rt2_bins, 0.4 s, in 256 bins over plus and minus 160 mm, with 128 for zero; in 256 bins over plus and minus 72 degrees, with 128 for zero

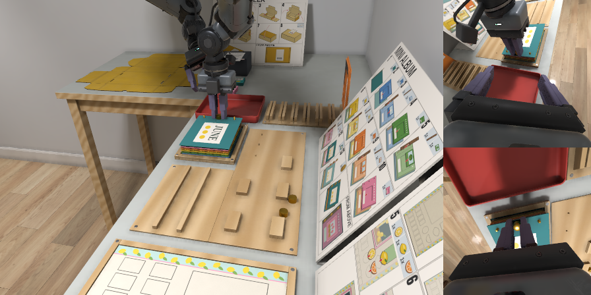R 298 -71 50, 1 0 -100, 75 -67 1, 17. L 325 57 107, -14 -82 -55, -82 41 -40, 94. Base. Camera -50 -876 463, 34 79 -52, 90 -43 -5

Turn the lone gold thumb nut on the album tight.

0 130 127 129 128 128 37 255 128 128 128 128 128 128 0 128 128 128
